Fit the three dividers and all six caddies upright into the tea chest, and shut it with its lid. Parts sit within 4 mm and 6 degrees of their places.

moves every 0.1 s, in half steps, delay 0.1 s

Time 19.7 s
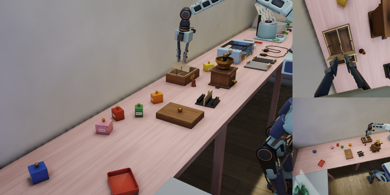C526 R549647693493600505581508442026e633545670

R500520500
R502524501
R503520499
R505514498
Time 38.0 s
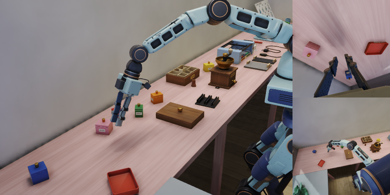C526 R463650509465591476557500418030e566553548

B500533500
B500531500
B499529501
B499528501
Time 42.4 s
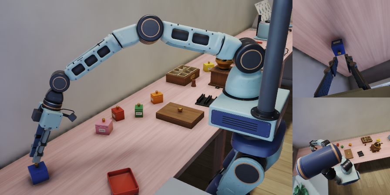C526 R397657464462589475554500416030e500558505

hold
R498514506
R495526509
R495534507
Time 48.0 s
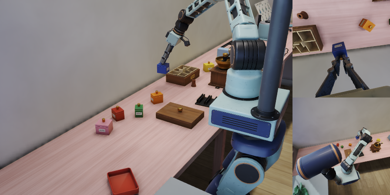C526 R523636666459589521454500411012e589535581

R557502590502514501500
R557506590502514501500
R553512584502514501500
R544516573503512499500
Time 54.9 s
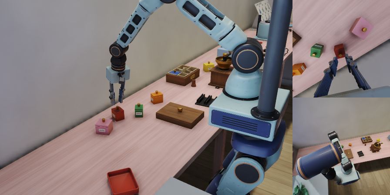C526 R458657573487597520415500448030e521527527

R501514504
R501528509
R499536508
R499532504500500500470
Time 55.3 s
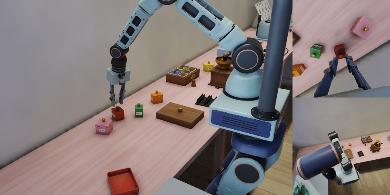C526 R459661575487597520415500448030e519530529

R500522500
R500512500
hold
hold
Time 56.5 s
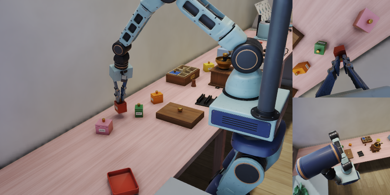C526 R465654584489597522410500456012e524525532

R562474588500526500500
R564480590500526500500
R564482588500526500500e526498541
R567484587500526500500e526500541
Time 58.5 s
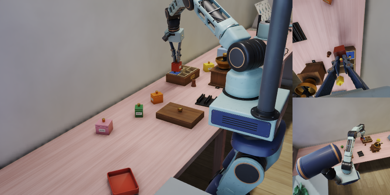C526 R543638675512597521414500551012e552547580

R542522544502514501500
R515526518
R501518504
R497510501
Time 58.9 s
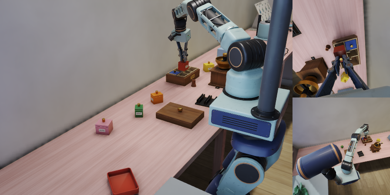C526 R551643683513597520419499558012e556555585

hold
hold
hold
R499508497498500499500
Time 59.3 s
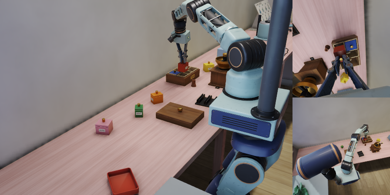C526 R550644683513597520419499558012e556555585

R499518497499500497500
R500526500
R500528500
R500528500
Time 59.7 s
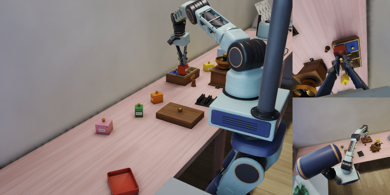C526 R550648683514597520418500558012e555557585

R500532500
R499536502
R500540500
R500540500
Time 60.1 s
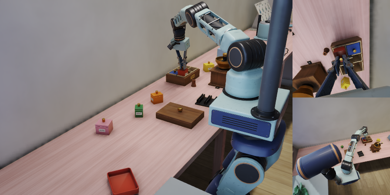C526 R550656683514597520419500558012e555562586

R500538500
R500528500
R500518500
R500508500
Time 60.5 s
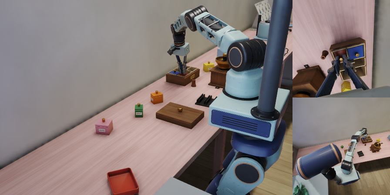C526 R550663683514597520419500558012e555566587

hold
hold
hold
hold
R500504500500500500510
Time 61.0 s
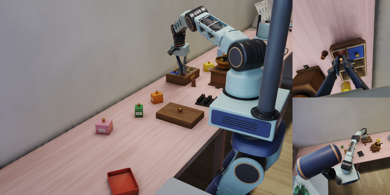C526 R550663683514597520419500558012e555566587

hold
hold
hold
hold
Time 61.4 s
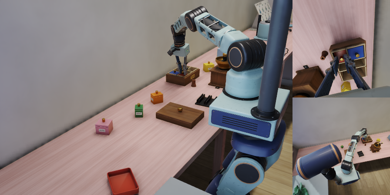C526 R550663683514597520419500558022e555566587

hold
R500484500
R498468495
R483450477501496498500
R468446453501490498508
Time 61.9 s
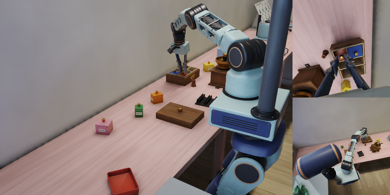C526 R549657681514597520418500557022e553559585

R453458430503488497500
R445476417505486498500
R440488413505486498500
R443494414503486497500
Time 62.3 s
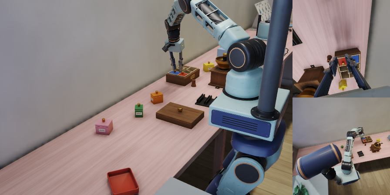C526 R537651664513596526412499548030e544540571

R442498412503486497500
R441500409503486497500
R442500412503486497500
R440502411503484497500
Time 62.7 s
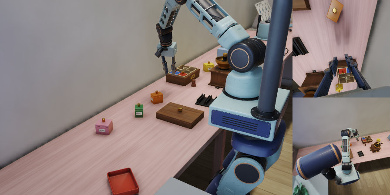C526 R525650645512595530408499538030e536530557

R439500408503484497500
R441500409505486498500
R442498412505486498500
R445498410505486498500
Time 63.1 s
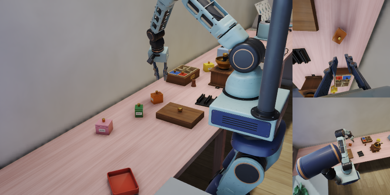C526 R512650625510593536404500527030e529525541

R445498410504486499500
R445498410504486499500
R443500408505484498500
R443502408505484498500
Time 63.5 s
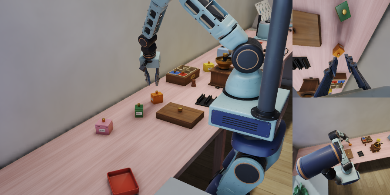C526 R500650605506591540401499516030e524522523

R443504408504486499500
R445508410504486499500
R450516419504486499500
R456524432504488499500
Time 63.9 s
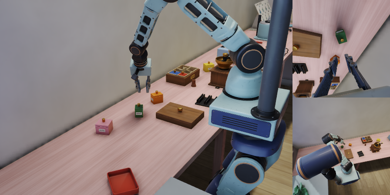C526 R488652586502590544400499505030e520523507

R471528456
R487526483500498500500
R499518497
R500508500
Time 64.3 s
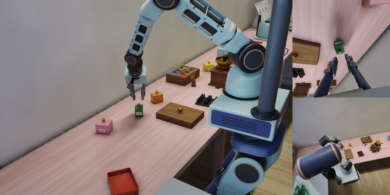C526 R484657580501589546400500502030e516527502

hold
hold
hold
hold
R502514501
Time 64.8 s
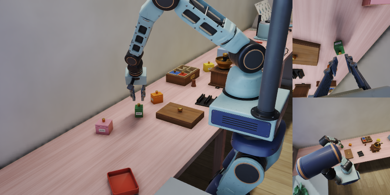C526 R484657580501589545400500502030e516527502

R502528501
R501534503
R500532500500500500470
R501522498
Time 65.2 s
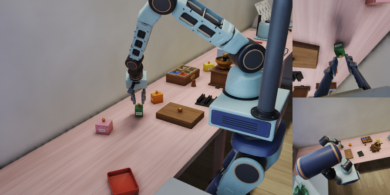C526 R485664580501589545400500502028e513532503

R498510499
R500504500
hold
hold
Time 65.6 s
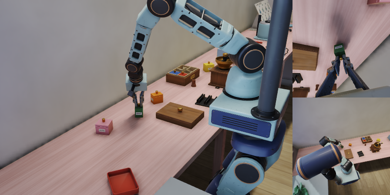C526 R484665580501589545400500502012e512533503

R501486503
R506470508500498500500
R519450530500492500500
R534440554500486500500
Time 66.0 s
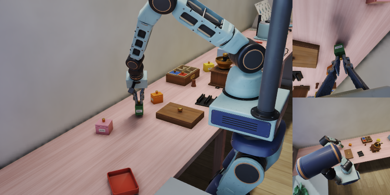C526 R486659583500589546400500499012e516528505

R546446574500482500500
R552456582500480500500
R554462587500480500500
R554466587500480500500
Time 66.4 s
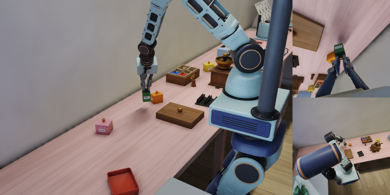C526 R497648600493589545401500485012e528517521

R557470586500480500500
R556472588500478500500
R557476590500478500500
R558478588500478500500
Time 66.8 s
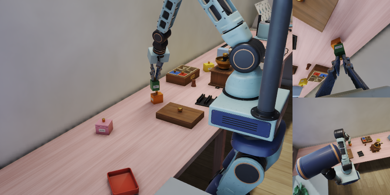C526 R509642619486589543405500469012e545512540

R559482586500480500500
R564486590500480500500
R564492590500478500500
R564492590499478502500
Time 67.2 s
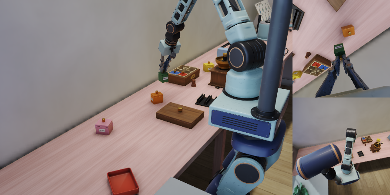C526 R521639638480589540411501454012e566513558

R565492591501478503500
R567492592502478501500
R565492591502478501500
R564494590500478500500
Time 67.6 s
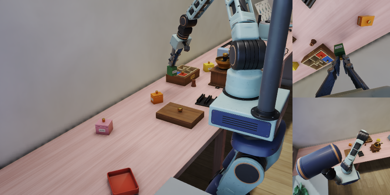C526 R535637658473589536420500440012e588522571

R565496591502476501500
R564496590501478503500
R562498590501478503500
R561502592502478501500
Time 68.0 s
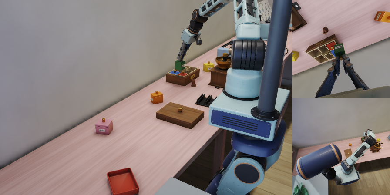C526 R549636678466589531432499427012e603538582

R557512586503480499500
R549518577503484499500
R530524547502490501500
R512526519
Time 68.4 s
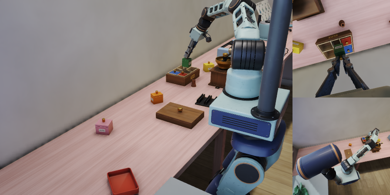C526 R560641693462589526441499419012e603559590

R501518504
R499508502
hold
R500500500
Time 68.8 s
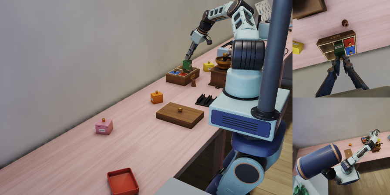C526 R560643694463589527441500419012e603561591

R500500500
hold
hold
R500506500503498499500
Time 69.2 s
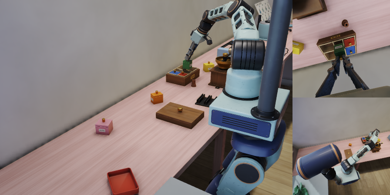C526 R560643694463589527441500419012e603561591

R502514501
R502522501
R500528500
R500530500
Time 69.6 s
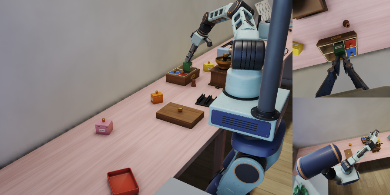C526 R560648694463589527442501419012e603562591

R500532500
R500536500
R500540500
R500540500
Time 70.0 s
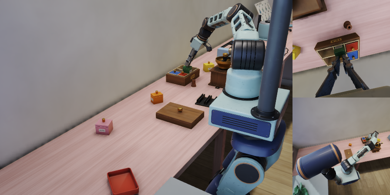C526 R560655694463589527442501419012e603567592

R500538500
R500528500
R500520500
hold
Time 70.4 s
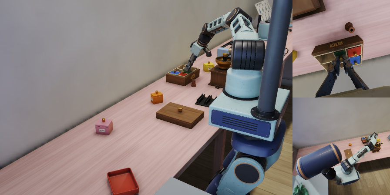C526 R560662694463589527442501419012e603571593

R500502500
hold
hold
R500502500500500500510
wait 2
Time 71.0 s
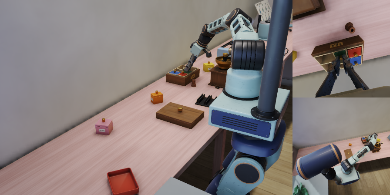C526 R560662694463589527442501419019e603571593

hold
hold
hold
R500482500
R496466494
